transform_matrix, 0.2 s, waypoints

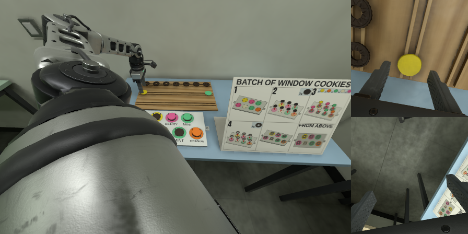R 305 -153 400, 0 0 -100, 0 100 0, 110. L 247 678 53, 0 0 -100, -58 -81 0, 58. Base. Head 57 50. Camera 82 65 501, 35 54 -77, 84 -54 0
right matrix: -1.000 0.000 0.000 0.305 0.000 1.000 0.000 -0.153 0.000 0.000 -1.000 0.400; gripper: 0.110
left matrix: 0.815 -0.580 0.000 0.247 -0.580 -0.815 -0.002 0.678 0.001 0.002 -1.000 0.053; gripper: 0.058
base: 0.000 0.000 0.000
head: 0.996 0.872

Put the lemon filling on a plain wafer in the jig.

right matrix: -1.000 0.000 0.000 0.306 0.000 1.000 0.000 -0.153 0.000 0.000 -1.000 0.401
left matrix: 0.809 -0.588 -0.001 0.247 -0.588 -0.809 0.001 0.678 -0.001 0.000 -1.000 0.031
head: 0.994 0.872
